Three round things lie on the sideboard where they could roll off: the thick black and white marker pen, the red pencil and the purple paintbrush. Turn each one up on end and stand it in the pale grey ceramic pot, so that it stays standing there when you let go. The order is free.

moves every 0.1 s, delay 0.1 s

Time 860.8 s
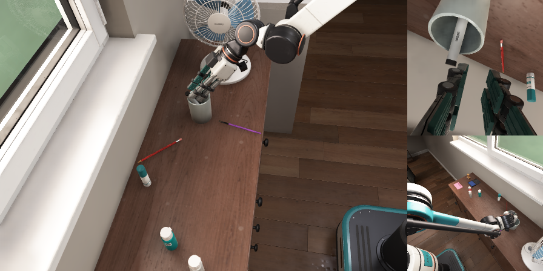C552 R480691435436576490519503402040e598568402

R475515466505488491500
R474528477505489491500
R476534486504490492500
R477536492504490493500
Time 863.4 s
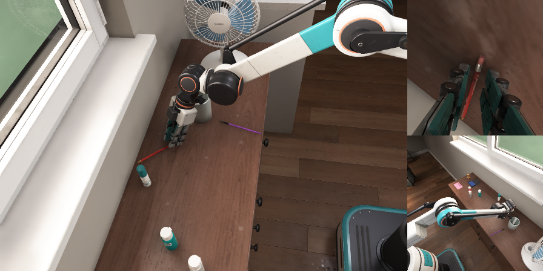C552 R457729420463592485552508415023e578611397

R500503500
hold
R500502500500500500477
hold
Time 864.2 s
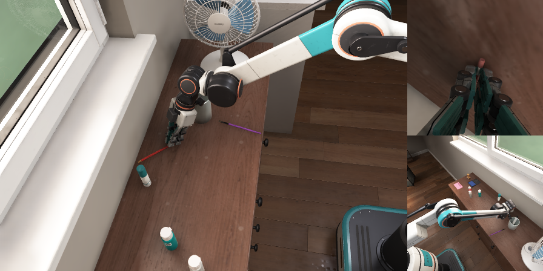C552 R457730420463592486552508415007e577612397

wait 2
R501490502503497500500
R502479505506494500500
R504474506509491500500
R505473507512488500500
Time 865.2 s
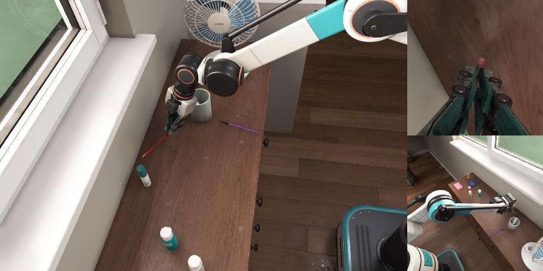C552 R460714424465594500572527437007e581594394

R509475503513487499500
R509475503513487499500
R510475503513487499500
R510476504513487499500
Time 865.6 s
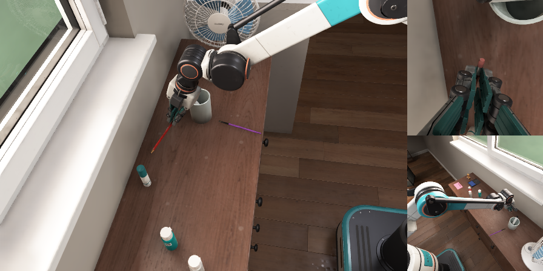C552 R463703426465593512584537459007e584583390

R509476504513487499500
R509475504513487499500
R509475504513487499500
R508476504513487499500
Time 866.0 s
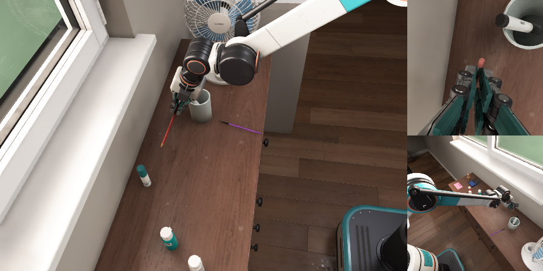C552 R467693428462590523590542486007e589573388

R508477505513487499500
R507478507513487499500
R507478508513487499500
R507479508513487499500
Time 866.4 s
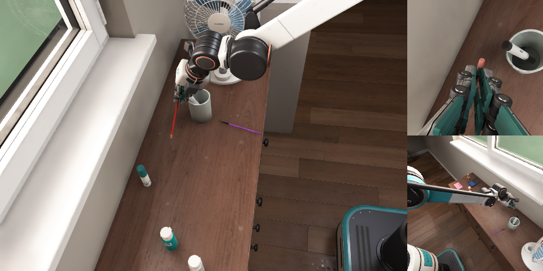C552 R470683431457584532590541513007e594565386

R506480509513487500500
R506482511513487500500
R506483511513487499500
R505485511513487499500
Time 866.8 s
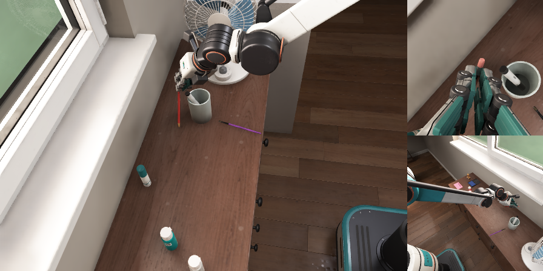C552 R472675435450577539585535539007e598560386

R505487512513487499500
R506488512513487499500
R506490512513487499500
R505492511513487499500
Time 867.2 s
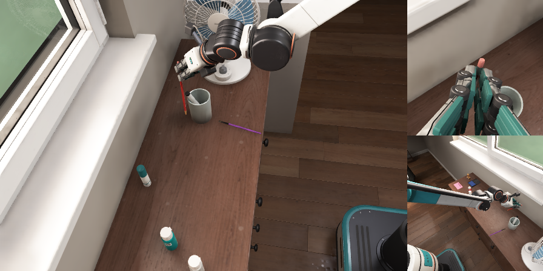C552 R474670441442569543574522564007e601557387

R504494509513487499500
R504496507512487499500
R505499505512487499500
R505500502513487500500
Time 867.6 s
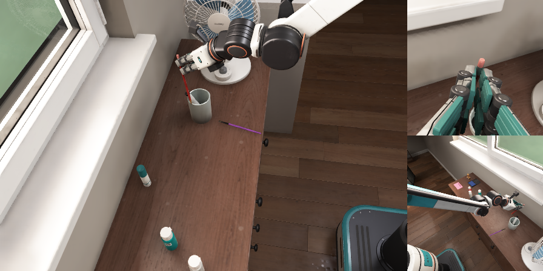C552 R476668444434562543561509579007e602557389

R503502496513487500500
R502503493511488499500
R502501495507492499500
R502499498
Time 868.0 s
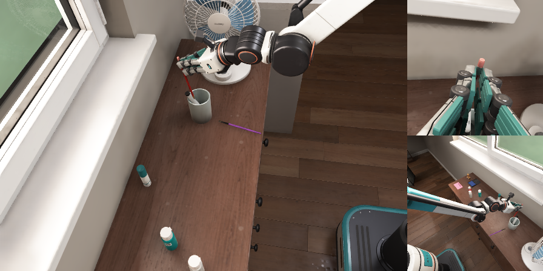C552 R477670443426554541544493589007e602558390

hold
hold
R503509500
R504521500
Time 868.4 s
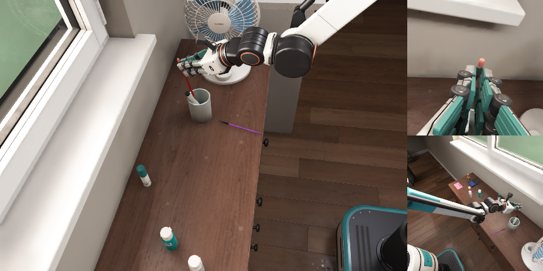C552 R477670443426554540544493590007e601558391

R506532500
R508539500
R509540499
R509537499
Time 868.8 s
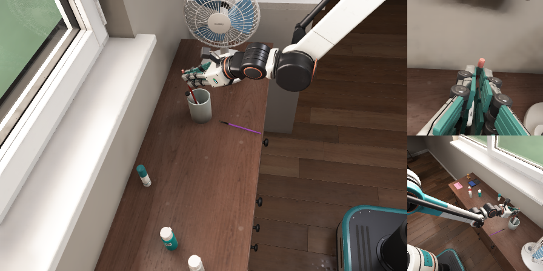C552 R479686443426553541544493590007e593569394

R507528499
R505519500
R504511500
R503505500
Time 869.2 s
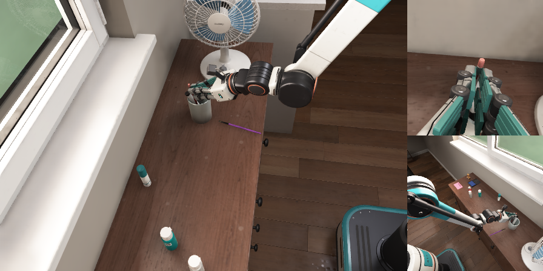C552 R482698443426554541544493590007e590576395

hold
R501499499
hold
hold
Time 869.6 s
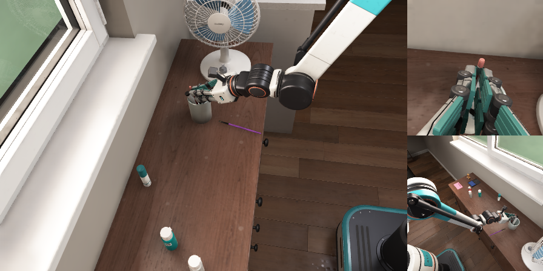C552 R482699442426554540544493590007e589576395

R501498500500500500514
R501498500500500500510
hold
hold
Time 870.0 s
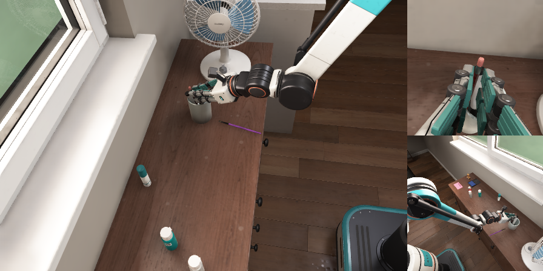C552 R482699442426554540544493590018e589576395

hold
hold
hold
hold
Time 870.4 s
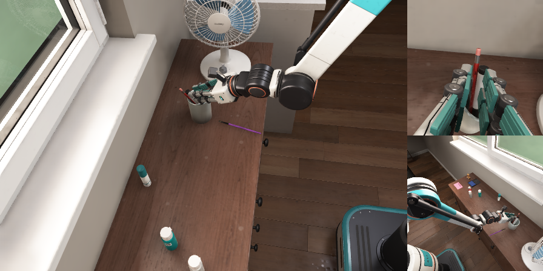C552 R482699442426554540544493590017e589576395

R509492496499500499500
R517487493498500497523
R523492493495500493500
R524501494492500488500
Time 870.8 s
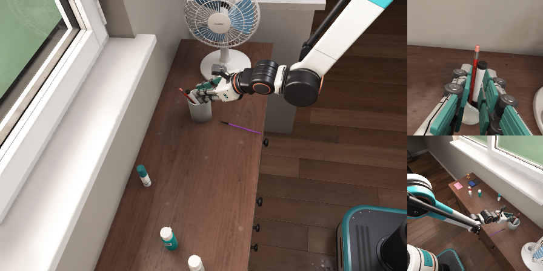C552 R488696440430560538544494590021e593570394

R524510496491500486500
R523516497491500486500
R522520497491500487500
R521523497491500487500
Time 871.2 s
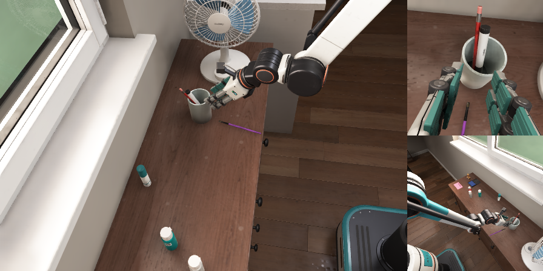C552 R500705439446579528543497590040e596567396

R519524498491500486500
R515524499491500486500
R508524500491500487500
R503523501492500488500
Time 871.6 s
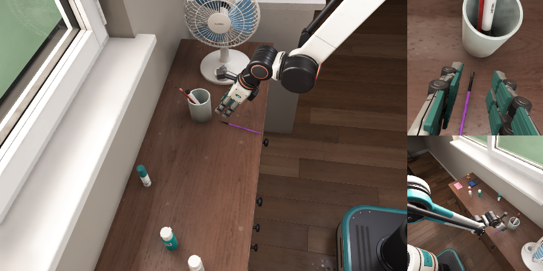C552 R505715439462591518542499591040e594572399

R501513501495500492500
R501503500
hold
hold
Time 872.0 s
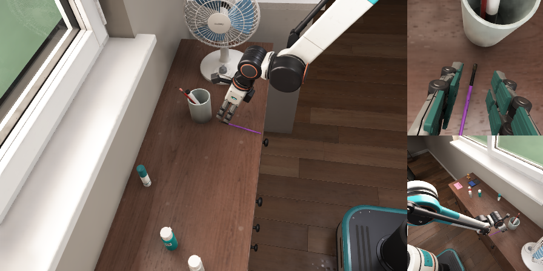C552 R505718439468594515542500591040e592575401

R498506501
R495514503500500500480
R493519504
R493520503
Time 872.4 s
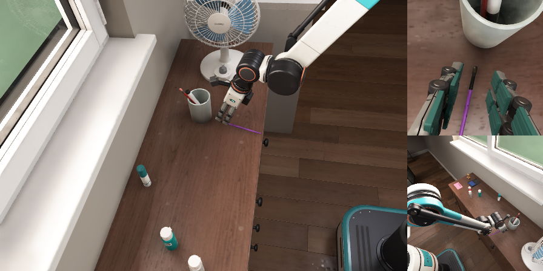C552 R503724440469594515542500591038e590581402

R495515502
R497509501
R499505501
R500502501
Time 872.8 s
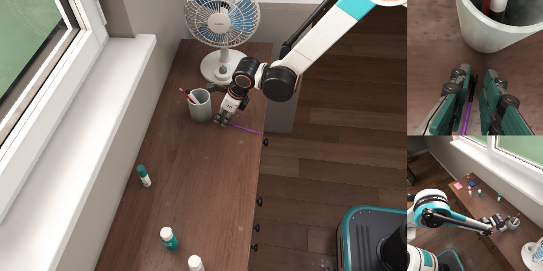C552 R501730441469594515542500591020e587586403

hold
R500501500500500501490
R500501500500500501490
R500501500500500500490
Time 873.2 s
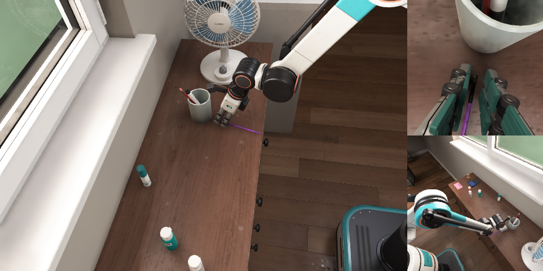C552 R501730441468594515542500591015e587586403

R500501499500500500485
hold
hold
hold
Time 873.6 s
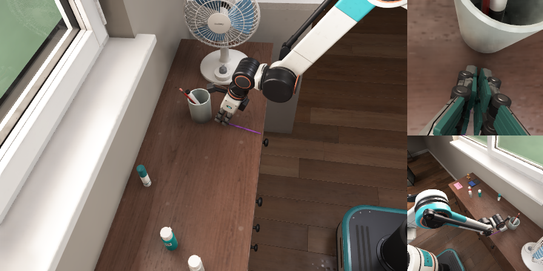C552 R501730441468594515542500591005e587586403

hold
R502487499501499503500
R504472499502499507500
R508460499503498511500
R510455499504497515500
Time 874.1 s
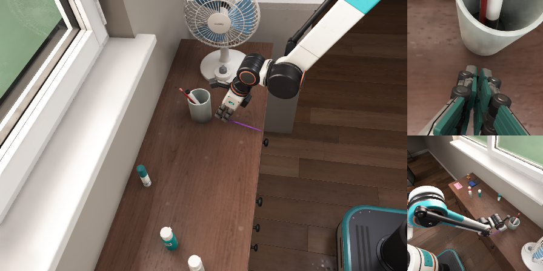C552 R502720441459590516540502591005e592577402

R510454500505496517500
R508454501505496518500
R505455503505496518500
R501457505505496518500
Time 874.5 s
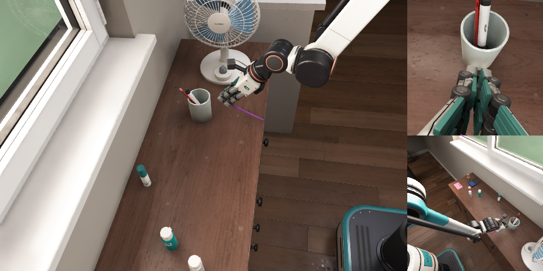C552 R505700441436575519534506594005e601563402

R495459507505496518500
R490461508505496518500
R483464510505496519500
R477466512505496519500
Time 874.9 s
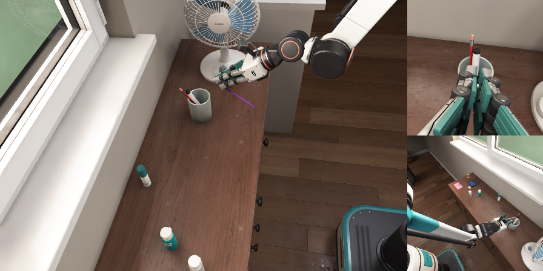C552 R499681445416551518525508596005e606559404

R471470514505496518500
R467473515505496518500
R464477516506495519500
R463481517506495519500
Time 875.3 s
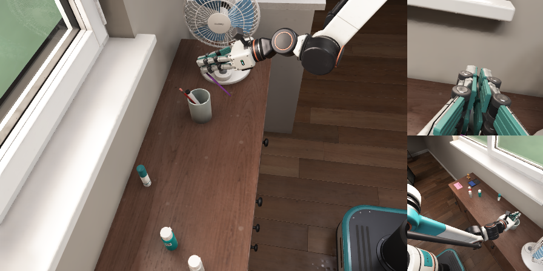C552 R486672451405529515518507598005e603566408

R466487516505495518500
R472491513505495518500
R485497509505495519500
R497501505504495517500
